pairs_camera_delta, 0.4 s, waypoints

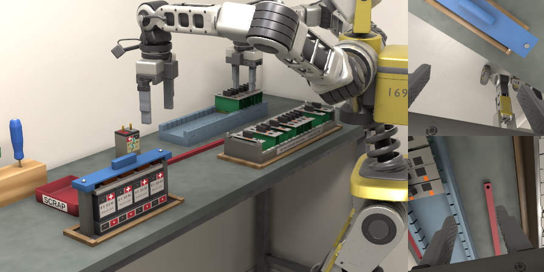R 127 -158 2165, 2 95 32, 78 19 -60, 50. L -102 -56 1501, 1 95 32, 35 -30 89, 110. Base. Camera 687, -1 -95 -32

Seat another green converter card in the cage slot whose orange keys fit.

R: position x=-49 y=-31 z=+90 rotation rx=-0.3 ry=-0.1 rz=+0.4 | L: position x=+0 y=+0 z=+0
